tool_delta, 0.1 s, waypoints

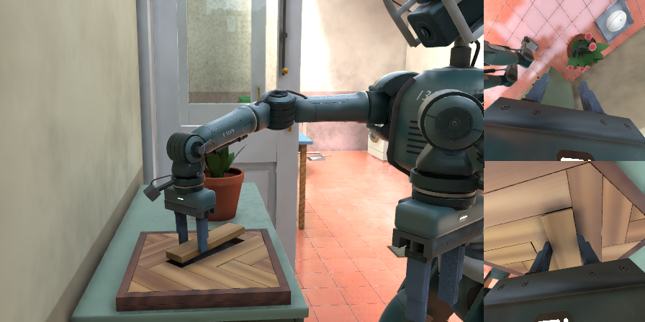R -105 373 944, 5 100 4, -76 1 65, 48. L 219 264 492, 0 100 0, -78 0 -62, 58. Base. Camera 433, 0 20 98, 100 0 0

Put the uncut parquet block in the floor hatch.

R499501506500500501490 L500501500500498500500 B500500500
